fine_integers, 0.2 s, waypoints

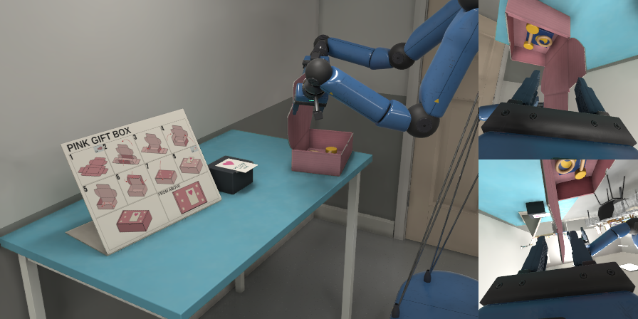R 633 -111 256, -7 88 -47, -100 -8 0, 42. L 542 202 235, 35 -63 -69, 91 39 10, 64. Base. Camera 16 1783 697, 41 -84 -35, -90 -43 -2
63326,-11093,25644,-16353,15113,9829,4234,54157,20160,23472,13546,19613,-4477,6446,0,0,0

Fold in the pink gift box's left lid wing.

63306,-11122,25598,-16349,15131,9823,4234,56000,22312,23280,14977,18494,-5302,6446,-7,-10,-1
